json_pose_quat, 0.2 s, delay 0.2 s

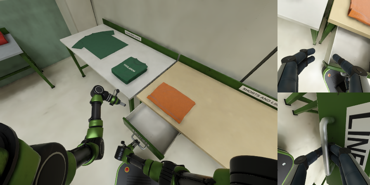R 330 34 686, 64 -53 -56, 43 -35 83, 0, tips 0 -1 142, 12 2 145, -12 2 145. L 570 184 901, 32 -32 -89, -47 -87 15, 45, tips 0 32 145, 12 -31 147, -12 -31 147. Base. Head 4 53. Camera 108 7 1677, 60 5 -80, 8 -100 0
{"right": {"position": [0.330, 0.034, 0.686], "rotation": [0.427, 0.799, 0.375, 0.199], "gripper": 0.000, "thumb": [0.000, -0.001, 0.142], "index": [0.012, 0.002, 0.145], "middle": [-0.012, 0.002, 0.145]}, "left": {"position": [0.570, 0.184, 0.901], "rotation": [0.125, 0.947, -0.222, 0.197], "gripper": 0.045, "thumb": [0.000, 0.032, 0.145], "index": [0.012, -0.031, 0.147], "middle": [-0.012, -0.031, 0.147]}, "base": [0.000, 0.000, 0.000], "head": [0.077, 0.921]}

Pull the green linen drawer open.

{"right": {"position": [0.323, 0.042, 0.687], "rotation": [0.426, 0.799, 0.375, 0.199], "thumb": [0.000, 0.017, 0.131], "index": [0.012, -0.015, 0.136], "middle": [-0.012, -0.014, 0.136]}, "left": {"gripper": 0.046}}
